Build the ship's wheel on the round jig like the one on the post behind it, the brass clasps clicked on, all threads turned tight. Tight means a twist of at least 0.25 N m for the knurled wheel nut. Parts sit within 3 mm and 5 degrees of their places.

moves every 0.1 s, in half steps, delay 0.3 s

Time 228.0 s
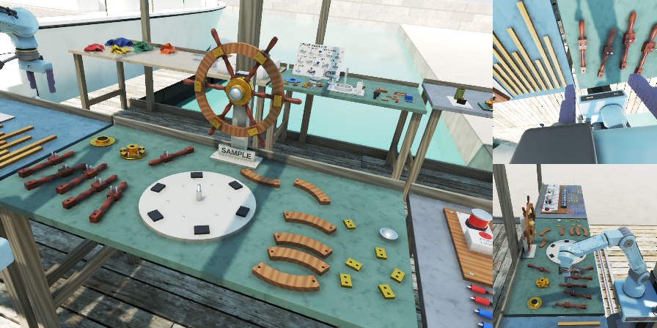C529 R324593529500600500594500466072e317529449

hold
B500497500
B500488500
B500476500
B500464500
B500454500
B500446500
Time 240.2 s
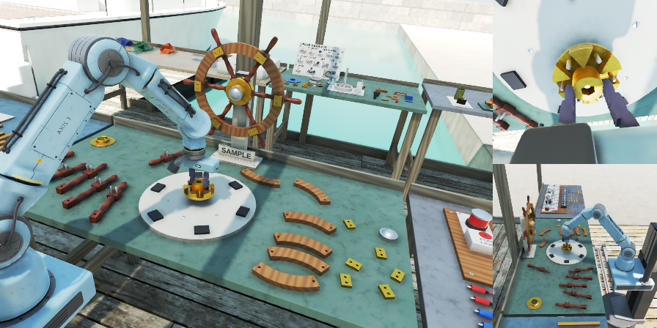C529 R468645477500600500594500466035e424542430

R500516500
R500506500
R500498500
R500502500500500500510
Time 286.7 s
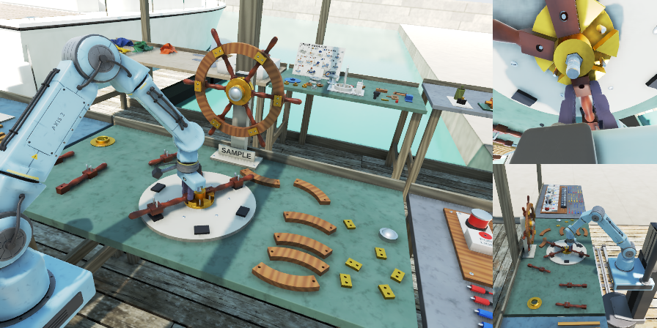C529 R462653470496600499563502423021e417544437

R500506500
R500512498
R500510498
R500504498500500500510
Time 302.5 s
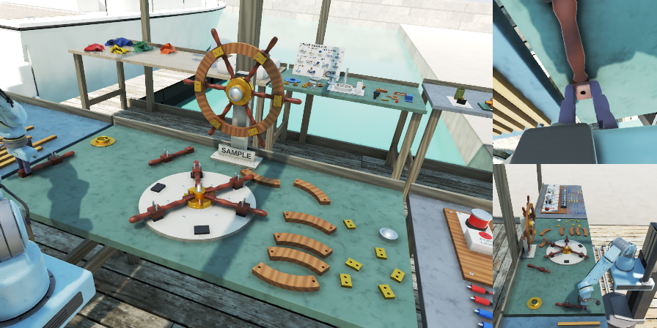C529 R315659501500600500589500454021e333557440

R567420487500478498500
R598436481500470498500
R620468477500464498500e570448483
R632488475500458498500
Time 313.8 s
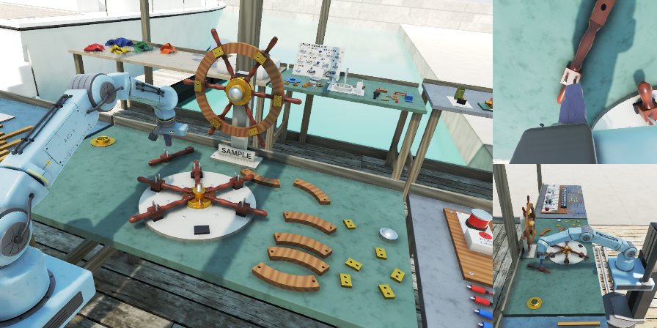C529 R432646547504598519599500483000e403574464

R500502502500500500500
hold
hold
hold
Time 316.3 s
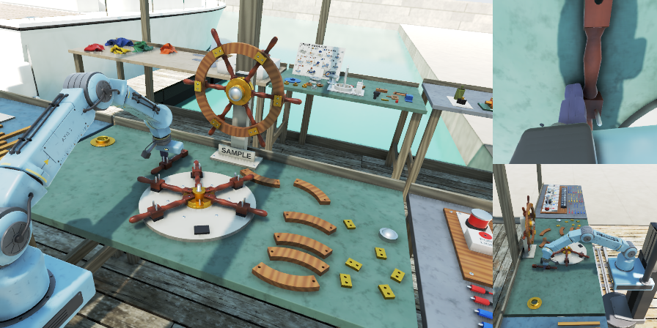C529 R431661539506598520596500473000e401571464

R501500464
R501500478500500500500
R501500490
R499500496
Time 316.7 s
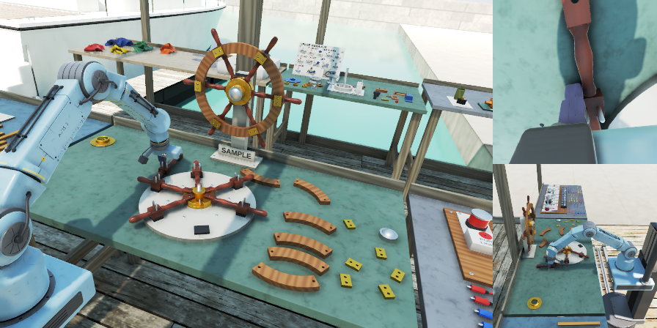C529 R431661529506598520596500473000e402563459

hold
hold
R501496504
R501492506
R499484504
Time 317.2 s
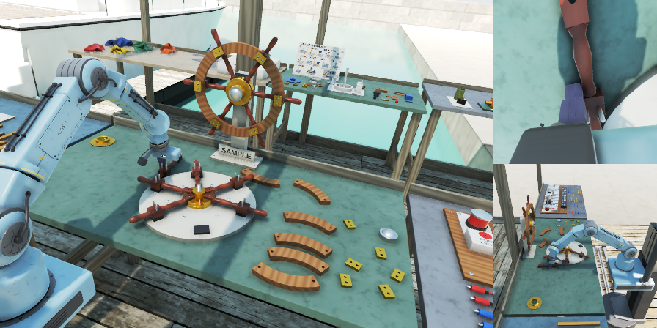C529 R431661526505598520596500473000e402561457

R498476502
R500460500
R502450504
R509448525498500500500
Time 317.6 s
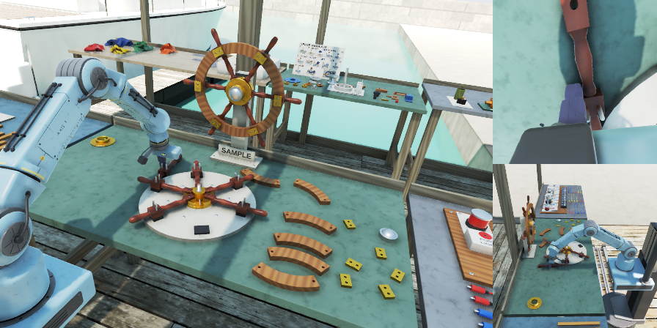C529 R431659527505598520596500473000e402560457

R516458548494500501500
R522482562492500503500
R522498564494500503500
R519508556494500503534
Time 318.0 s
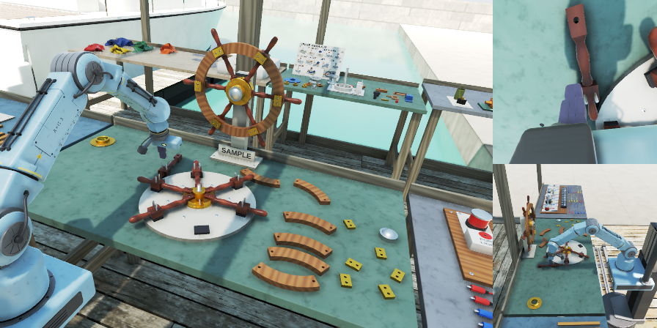C529 R432649529506598520596500473000e401557455

R513514541
R509516523498498500500
R505510509
R500506502
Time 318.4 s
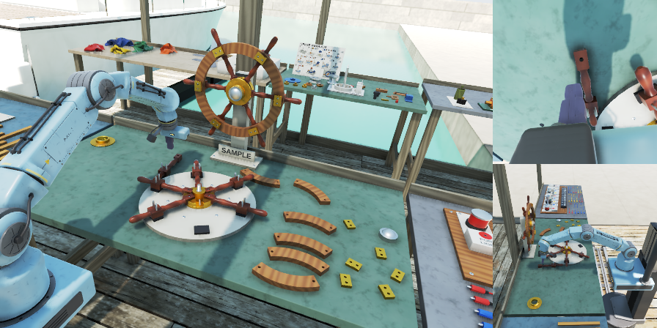C529 R436647542504599514596500473000e405572463

hold
hold
hold
R500512502
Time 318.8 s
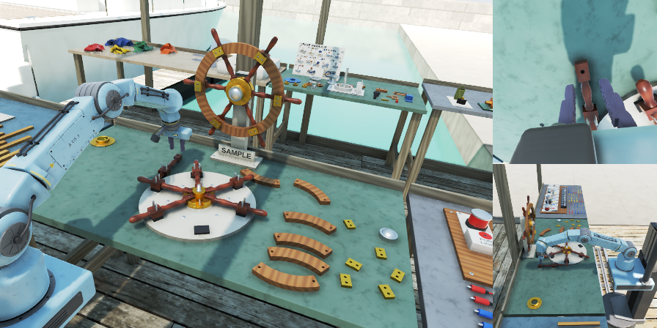C529 R438650545504599513597500474034e406578465

R502528502
R504540501
R504538503
R502526504
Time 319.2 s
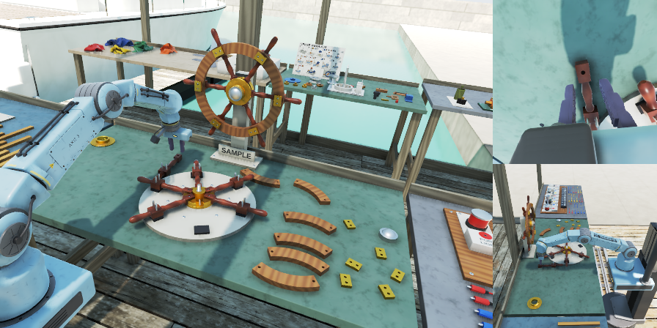C529 R438652545504599513597500474034e406578466

R500514502
hold
R500502500
R500500500500500500466
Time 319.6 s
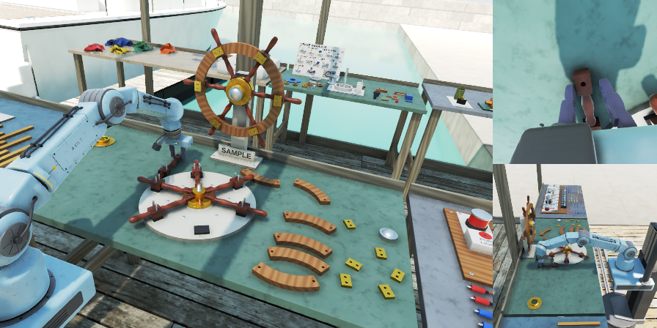C529 R438659546504599513597500474034e407582467

hold
hold
hold
hold
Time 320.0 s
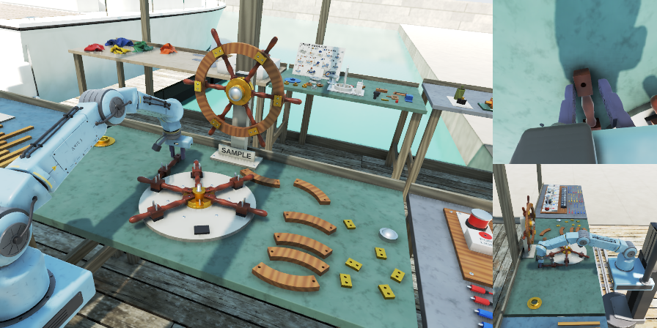C529 R438659546504599513597500474028e407583467

hold
hold
hold
R500486500
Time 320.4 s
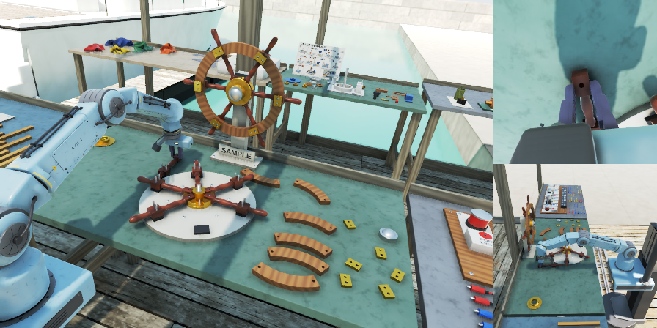C529 R438659546504599513597500474021e407583467

R502466498
R504428487502498502500
R510400470500494502500e496430470
R525402440500490502500
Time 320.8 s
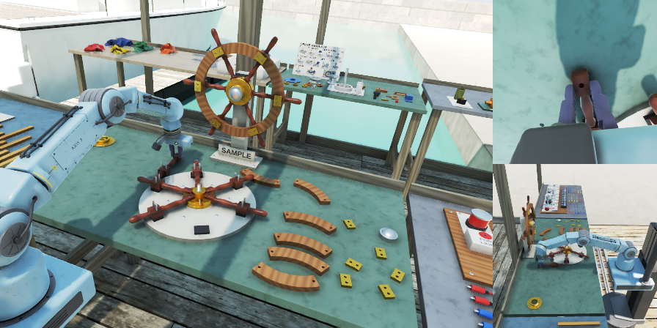C529 R438657546504599514597500474021e407582467

R536428415501486504500
R545458393499482504500
R546482383499480504500
R545496381499482504500
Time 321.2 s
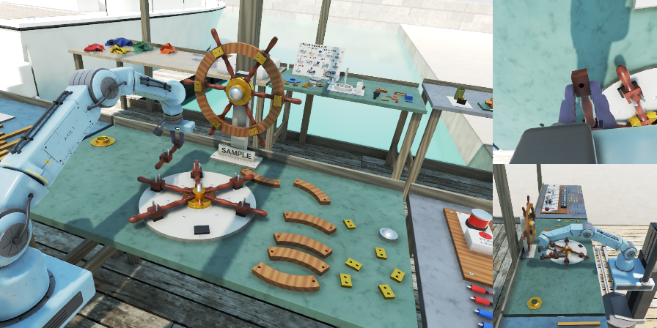C529 R442638536502599515598502479021e407567460

R549498377501482504500
R547498381501480504500
R547500381499480504500
R547500381499482504500
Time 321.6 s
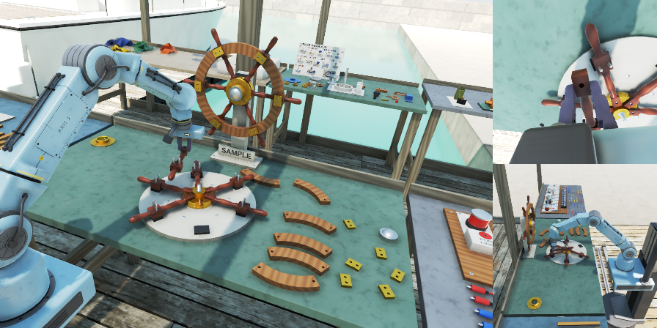C529 R453634511496599515600505494021e414549444

R547502381499482504500
R547512381499482504500
R544526388498486502500
R530540422498490502500
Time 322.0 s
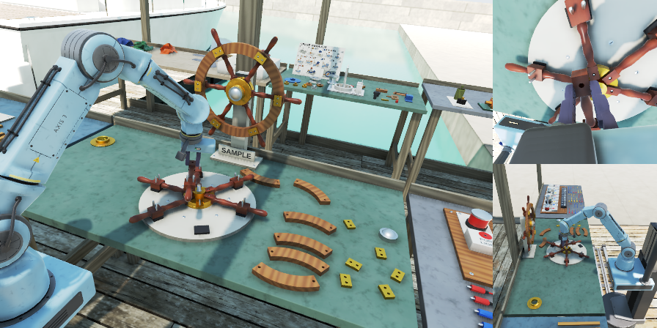C529 R463634485491599514599507508021e422540428

R515550460
R507544489
R501528496
R500514500
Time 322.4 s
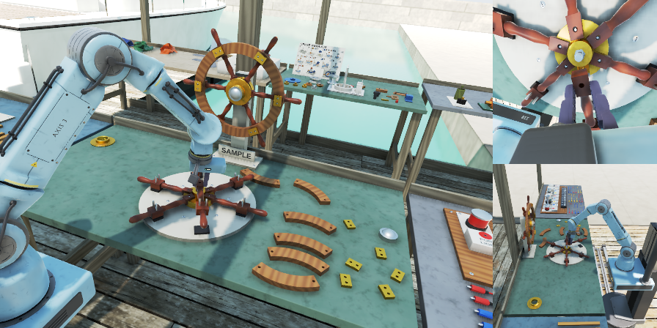C529 R471641465488599512598510518021e430537418

hold
hold
R500500500
hold
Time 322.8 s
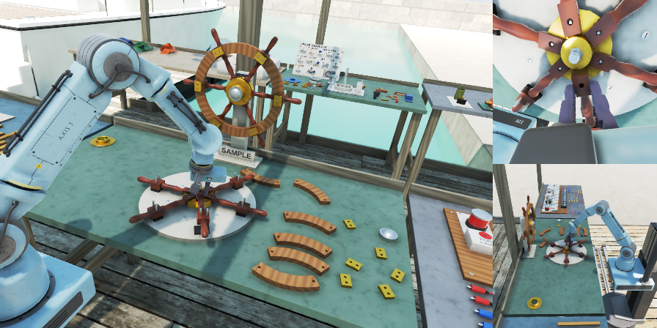C529 R472647464488599512598510518021e434540419

hold
R500502500e495500507
R500506498
R500510500
R502514500
R500516500
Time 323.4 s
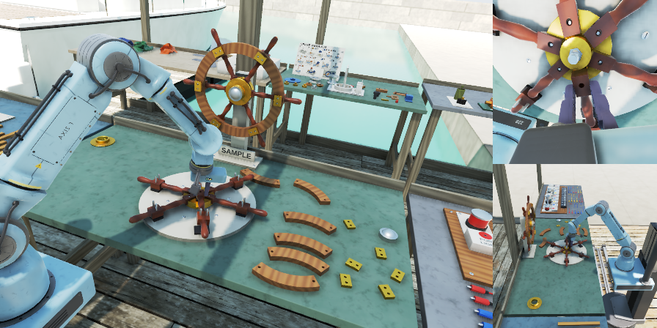C529 R472647464488599512598510518021e433540420

R500516500499500496500
R498516500500502488500
R498512498502502482500
R498506498502500486500
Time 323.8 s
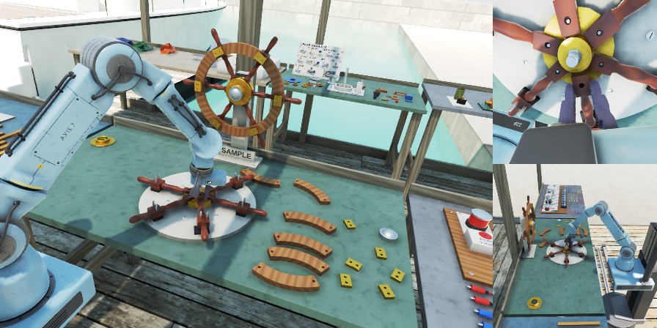C529 R472649464488599512598510518021e434542421

hold
hold
hold
R500506500
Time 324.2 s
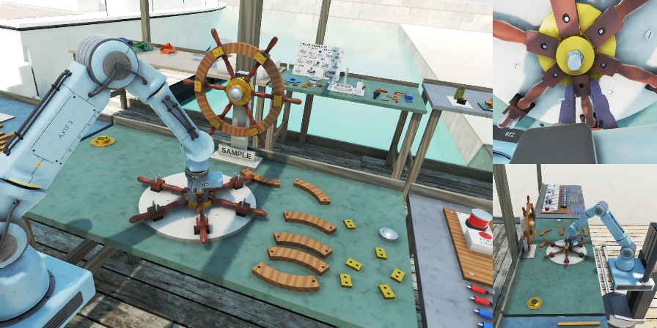C529 R472652464498599514598500517021e432541422

R502514502500500498500
R502512502
R502504500500500498510
R502502500500500498509
hold
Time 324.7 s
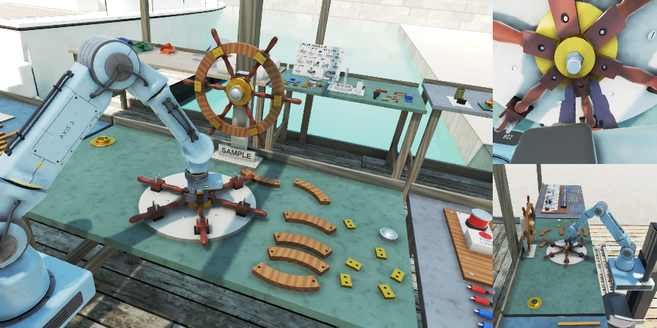C529 R472654464499599514598499517021e432541422

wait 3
R498498500
R496492501
R496476501
R493458505500504500500
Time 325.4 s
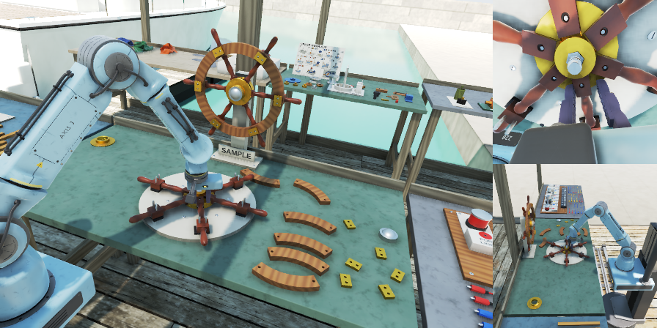C529 R472654464499599513598498518030e432542423

R475436525496520501500
R452424550490536501536
R432442571488548502500
R422472583486556502500
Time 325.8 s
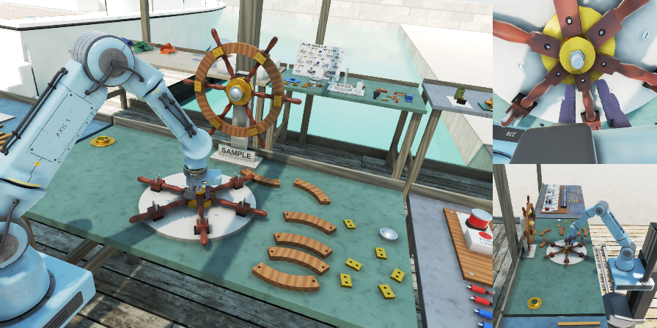C529 R471649465500599514599498516030e429539421

R413490590484560504500
R411498590485562506500
R411500590485566508500
R411502592487570510500
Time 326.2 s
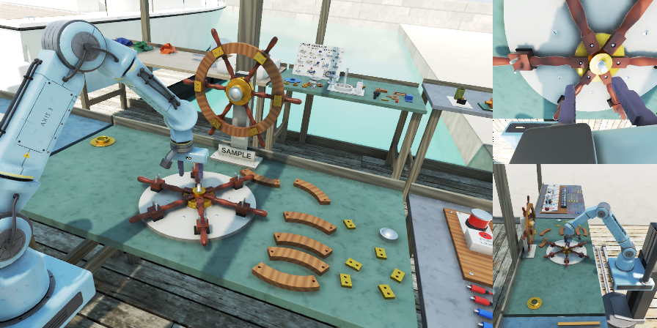C529 R457637478502600505598499482057e412536430

R409502592487572512500
R411500590490572513500
R411500592490572515500e460556553
R411500590492572517500
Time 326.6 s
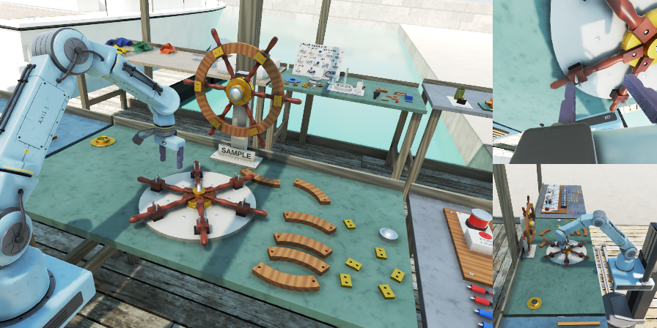C529 R438637498496600494578499438066e398544444

R411502590496572517500
R411500594498572518500
R411498596501572520500
R415500593504572518500
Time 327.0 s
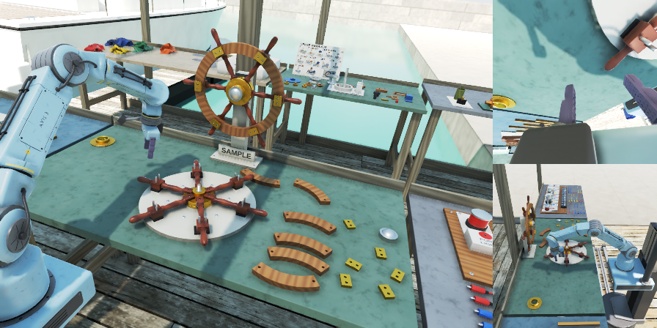C529 R418637517482598492534499406066e389556456

R413498596506572517500
R416498597508568517500
R416500599510568515500
R416500599512566513500
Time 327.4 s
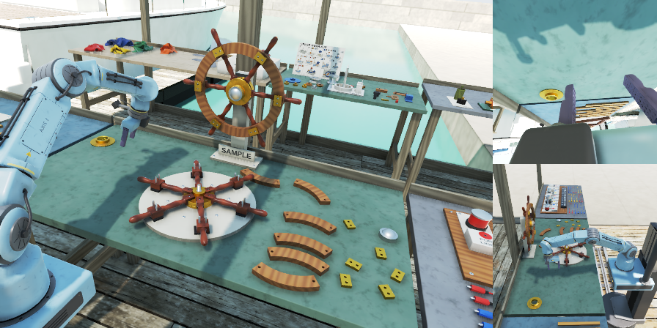C529 R398637537468595505480499402066e383566463

R416512599513564510500
R424528596513560508500
R437554579513554506500
R459574556513544504500
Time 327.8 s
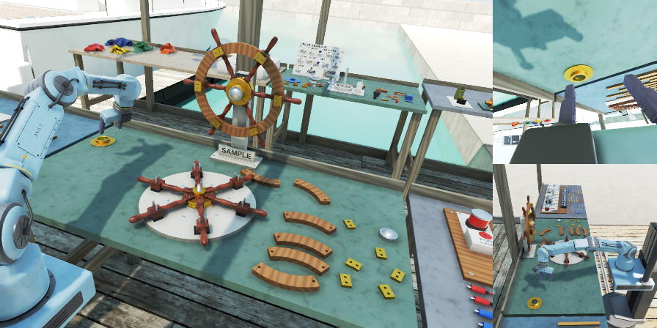C529 R378637558466590527435499424066e373576467

R482568533508528503500
R498548514
R507526505
R504514501
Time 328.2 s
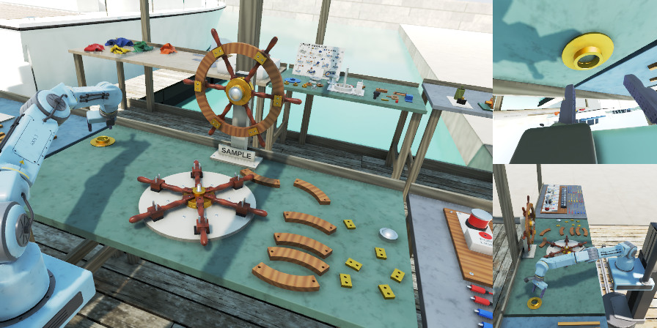C529 R363647574476586545411499455066e364592471

R502506502502500500500
hold
hold
R502498500
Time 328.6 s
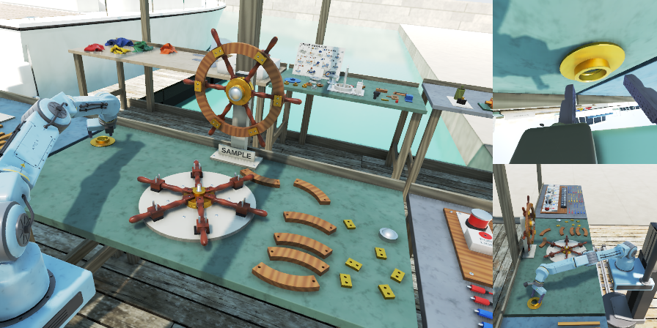C529 R363655576478585548409499459066e364597472

R502500500
R501508504
R497518506
R493524511
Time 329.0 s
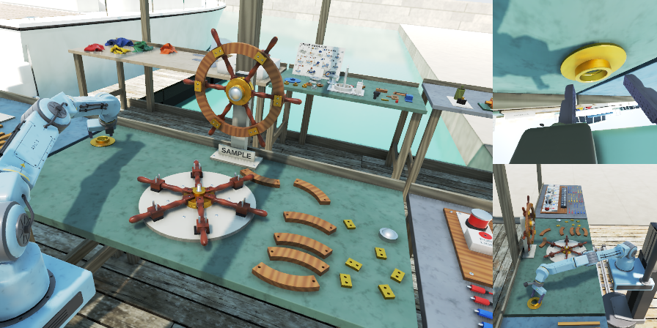C529 R363655576478585548409500459066e364597472

R491524511
R495520509
R497510504
R498502502
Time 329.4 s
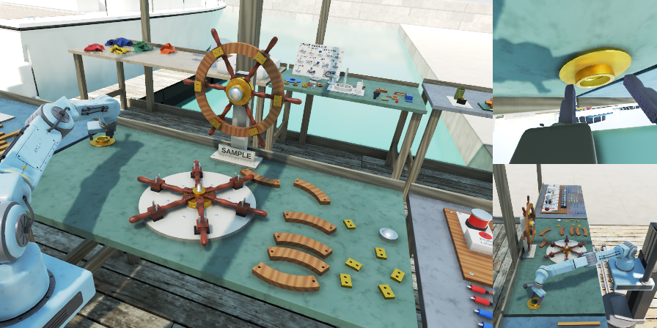C529 R362659578478585548409500459066e365601473

hold
hold
R500500500498500500460
R500500500498500500460
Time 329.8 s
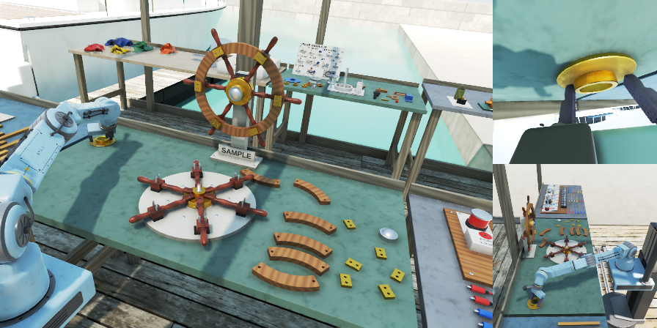C529 R361660579478585548409500459066e366605474

R502500500500500500460
R500500500500500500460
R500500500500500500490
R500500500500500500490
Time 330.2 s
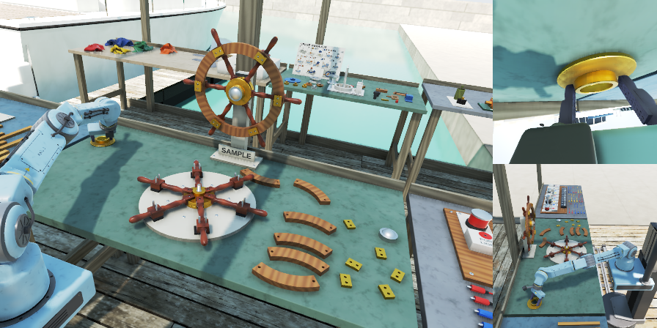C529 R361661579478585548409499459054e367606474

R500500500500500500490
hold
hold
hold
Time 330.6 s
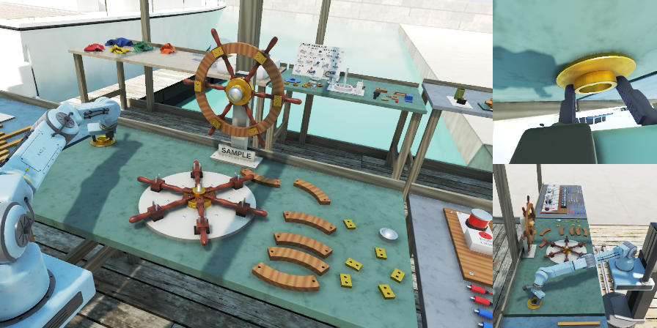C529 R361661579478585548409499459054e367606474

hold
R500480500
R502456498500498500500
R509416491500492502500
R524390479500486502500e502422484
R547394458500480500500
R565416439500474500500
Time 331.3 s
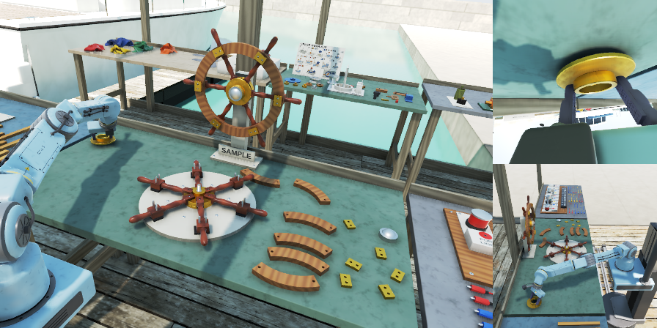C529 R362657579478585547409500458054e367603474

R581448425500470500500
R592478416500468500500
R596494411500464502500
R597496409498464502500
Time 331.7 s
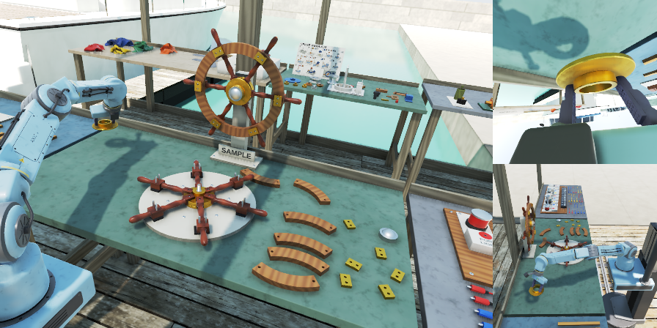C529 R371636571471585544416500445054e368583469

R597498409498462500500
R597498407498462500500e568466479
R597498409500462500500
R596498411500460500500
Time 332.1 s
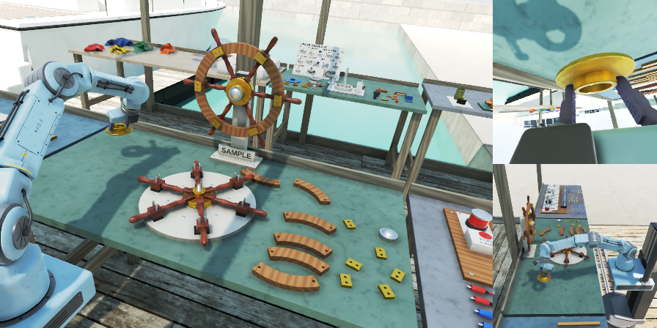C529 R391633552460585536433500426054e379567463

R597500409498460500500
R597500409498462500500
R597498407498460502500
R599498409500460502500
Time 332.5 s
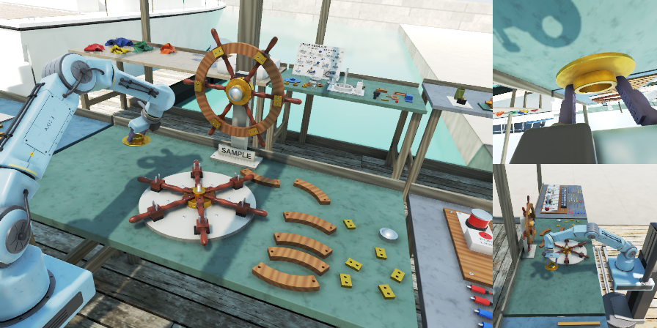C529 R409633535453585525454500411054e395560458

R599500409500462500500
R599498407500464500500
R599498407498466500500
R600502411498468500500
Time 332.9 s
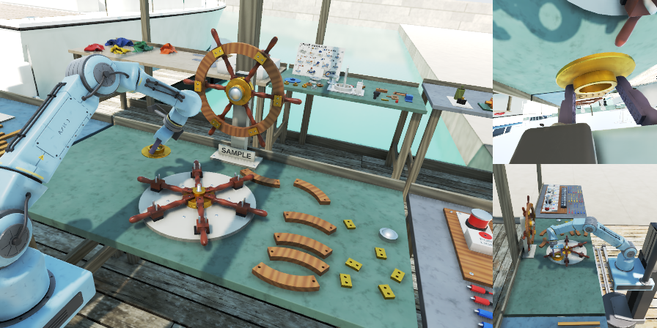C529 R430633516448585509482500402054e412558453

R598514413500470500500
R592524416500472500500e558524481
R567538437498480500500
R532548470498490500500
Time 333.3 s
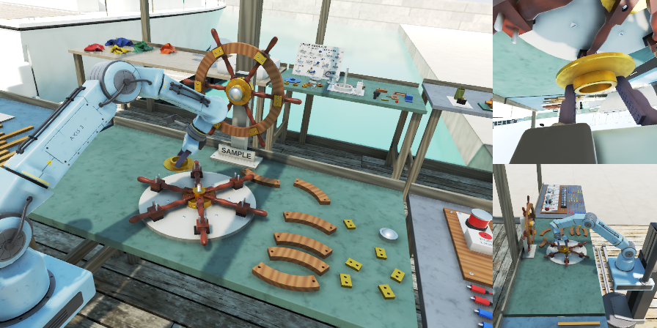C529 R455634494447585494511500401054e427559446

R511544491
R504528498
R502514498
R500506500
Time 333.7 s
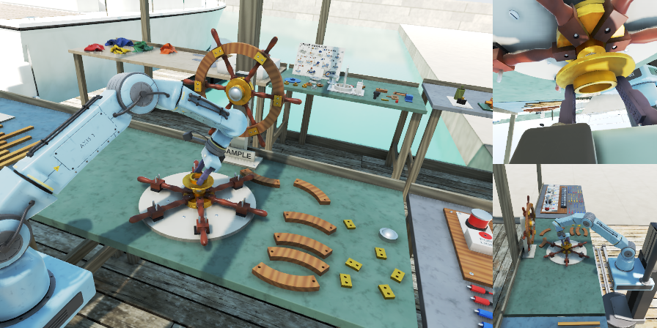C529 R469640482448585487525500403054e437565444

R500500500
hold
hold
R500500500
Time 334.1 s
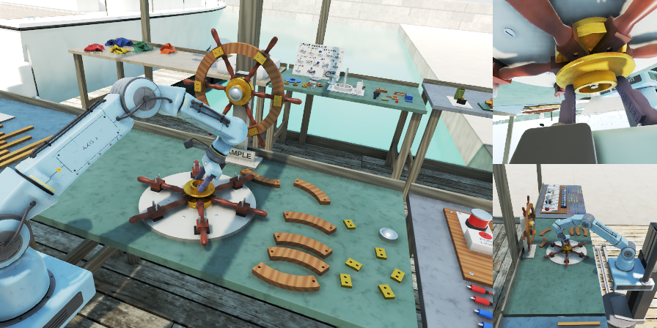C529 R470646481449585486526500403054e438567444

R500502498498498500500
R500508498
R500512500
R500514500
R500512500
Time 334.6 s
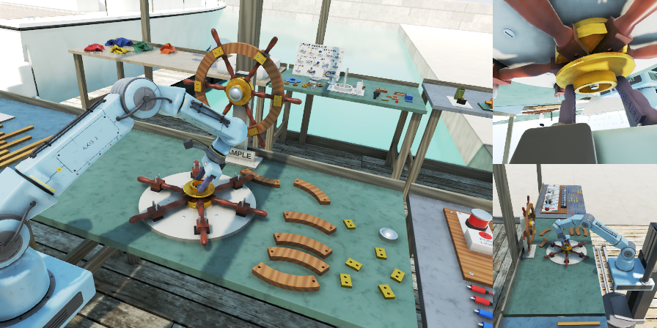C529 R469646481449585485526500404054e438567445

R500508500
R500504500
hold
hold
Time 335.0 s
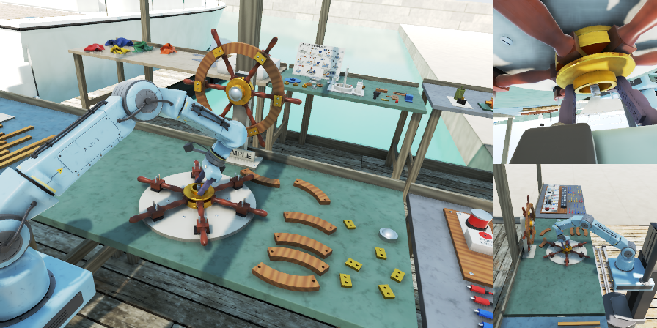C529 R469650481449585485527499404054e438569445

R500502500502500500510
R500502500502500500508
hold
hold
hold
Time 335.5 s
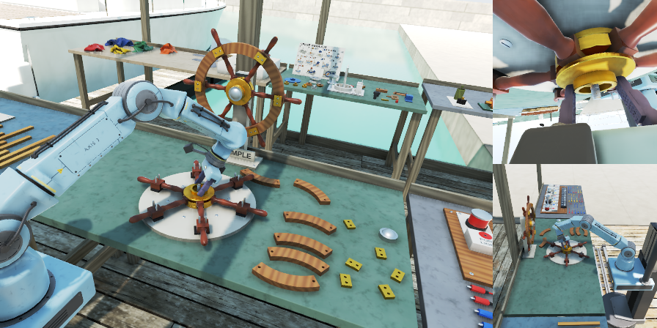C529 R469650481449585485527499404055e438569445

hold
R498498502
R498492502
R498478502
R500464502
R500446502
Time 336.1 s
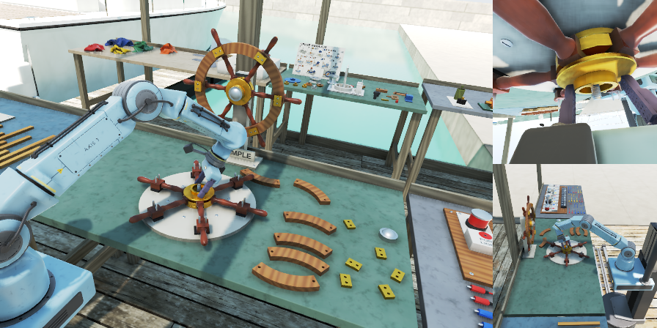C529 R469650481449585485527500404062e438569445

R500436500
R500446498
R500468500
R500486502
